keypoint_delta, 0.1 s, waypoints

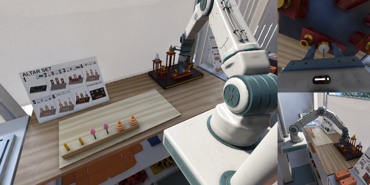R 295 496 911, 0 100 0, 58 0 82, 56. Base. Camera 587, -4 60 80, 100 6 0

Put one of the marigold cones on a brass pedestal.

R500467501499499498500500498 B500500500
